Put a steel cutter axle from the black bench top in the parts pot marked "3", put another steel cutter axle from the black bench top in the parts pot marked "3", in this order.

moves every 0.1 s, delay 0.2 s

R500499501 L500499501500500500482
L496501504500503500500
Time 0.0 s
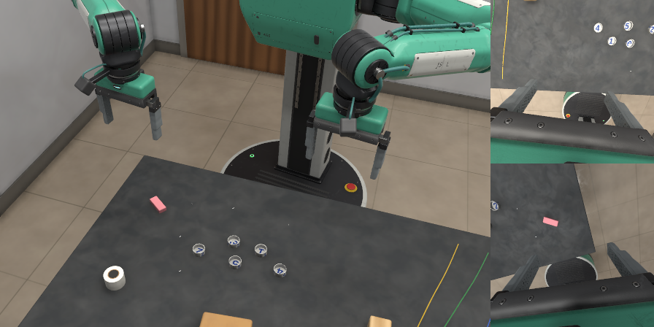C542 R449667458500600501410500544110e416623545 L550657419500600501410500543110e632615462

L491505507500508500467
L484513511500513500500
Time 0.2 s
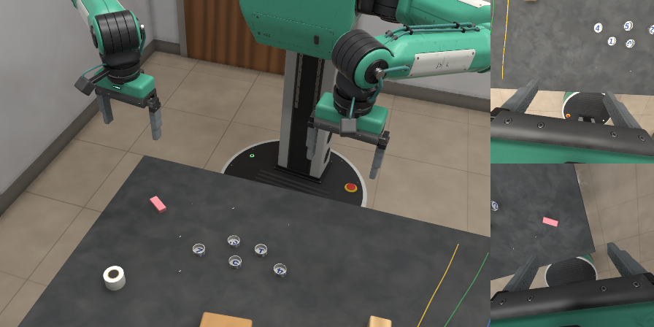C542 R448667458500600501410500544110e416623545 L550657419500600501410500544095e632615462

L478523514500517500482
L476530515499519500500
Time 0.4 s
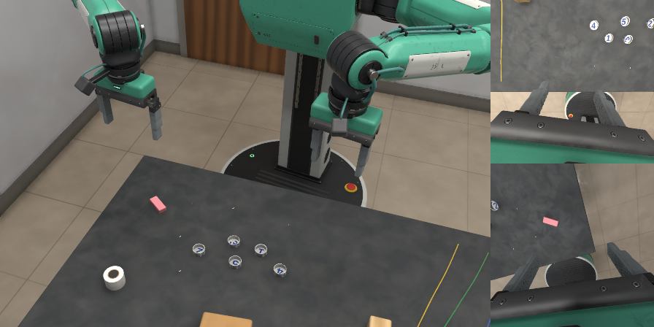C542 R449667458500600501410500544110e416623545 L548659421500600501414500550073e631615461

R500499502 L478533514499520500481
R500499502 L481535512500520500500e487514495
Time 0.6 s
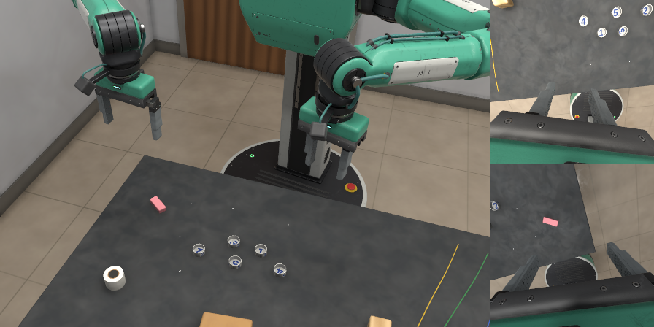C542 R449667458500600501410500544110e416623545 L543664424500600501421500561055e629617460

L483537511500520500482e486514495
L486539510500520500500e489516496
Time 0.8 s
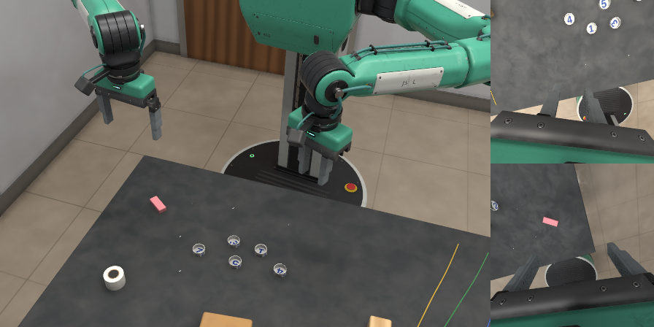C542 R448667458500600501410500544110e416623545 L539672427500600500431500572036e626620459

L488539508500520501500
L490538507500520501500
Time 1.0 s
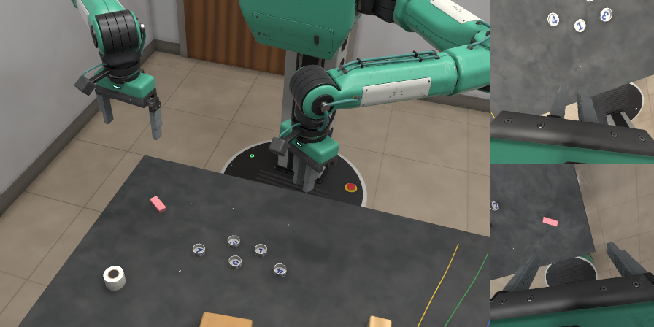C542 R449667458500600501410500544110e416623545 L535680429501600500442500582018e624623458

L493535506500520500500
L495529504499517500500
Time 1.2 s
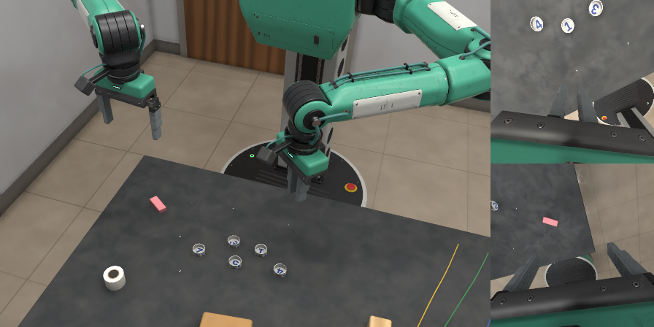C542 R448667458500600501410500544110e416623545 L533689430500600500455500589018e622627458

L497521503499513500500
L499512502500508500500
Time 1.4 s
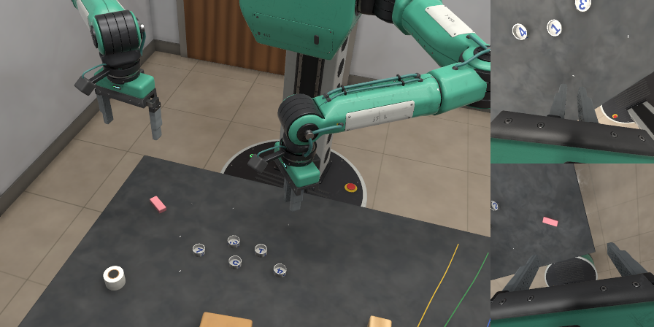C542 R448667458500600501410500544110e416623545 L531697431500600500471500596018e620632457

hold
hold
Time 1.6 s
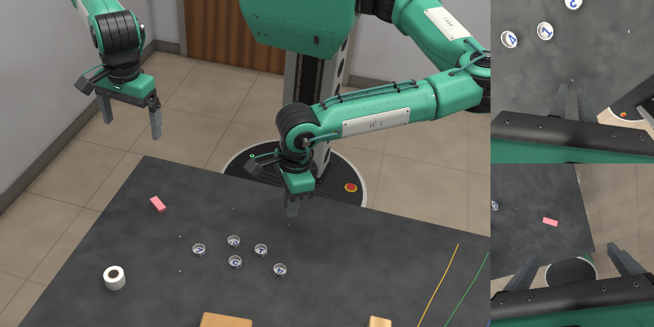C542 R448667458500600501410500544110e416623545 L531700431500600500476500597018e620633457

hold
hold
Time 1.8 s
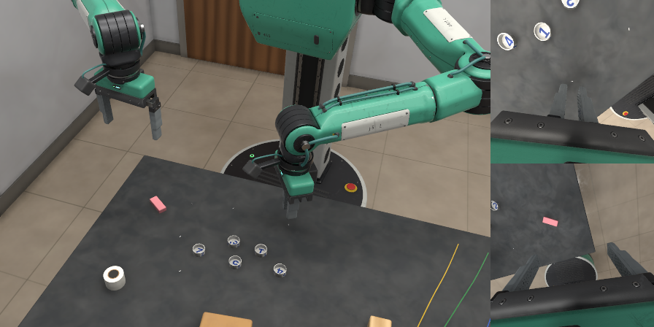C542 R448667458500600501410500544110e416623545 L531701431500600500478500597018e620634457

hold
L500498502
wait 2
L501500501
